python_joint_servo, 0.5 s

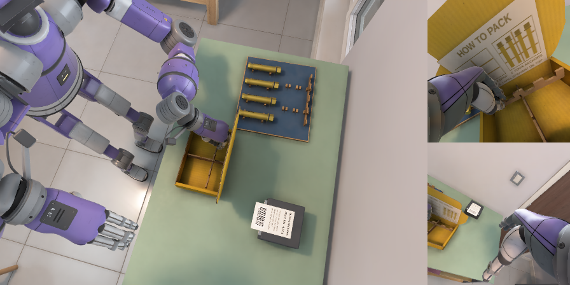R joints 102 66 -30 122 79 -108 44, 435 -284 376, 0 0 -100, 100 0 0, 96, tips 15 -12 123, 21 106 124, 4 106 125, -13 107 122. L joints 71 18 -61 106 7 -99 73, 528 26 62, 8 0 -100, -97 -24 -8, 0, tips 15 -39 124, 24 -52 125, 6 -54 125, -10 -43 56. Torso joints 420. Base. Camera 652 -227 912, -15 28 -95, 91 40 -3
right.servo_j([1.786, 1.149, -0.529, 2.137, 1.383, -1.892, 0.776])
right.gripper.move(0.096)
right.move_thumb(0.015, -0.012, 0.123)
right.move_index(0.021, 0.106, 0.124)
right.move_middle(0.004, 0.106, 0.125)
right.move_ring(-0.013, 0.107, 0.122)
left.servo_j([1.232, 0.317, -1.060, 1.852, 0.125, -1.730, 1.272])
left.gripper.move(0.000)
left.move_thumb(0.015, -0.039, 0.124)
left.move_index(0.024, -0.052, 0.125)
left.move_middle(0.006, -0.054, 0.125)
left.move_ring(-0.010, -0.043, 0.056)
torso.move(0.420)
base.move(0.000, 0.000, 0.000)

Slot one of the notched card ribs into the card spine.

left.servo_j([1.206, 0.325, -1.094, 1.811, 0.101, -1.667, 1.301])
left.move_thumb(0.017, -0.056, 0.118)
left.move_index(0.022, -0.044, 0.122)
left.move_middle(0.006, -0.048, 0.122)
